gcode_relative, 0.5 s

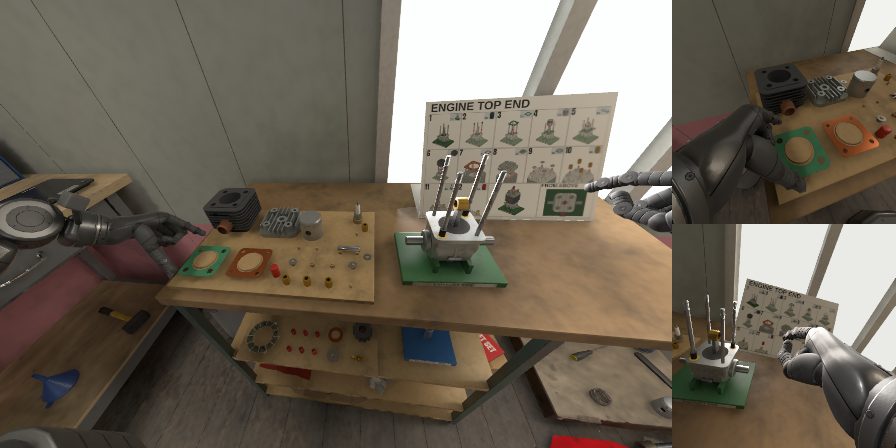R 527 -191 181, 29 48 -82, 92 9 38, 0, tips 33 78 94, 29 110 121, 5 40 64, -10 38 59, -22 37 55. L 340 525 65, 16 -52 -84, -96 -29 0, 69, tips 15 11 124, 15 -103 125, 6 -43 74, -10 -40 66, -21 -39 59. Base. Head 25 30. Camera 167 39 409, 68 36 -64, 41 -91 -8

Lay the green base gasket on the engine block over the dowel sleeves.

T2 G91 G1 X2.1 Y-1.6 Z-10.5 A0.0 B0.0 C0.0 S68.6
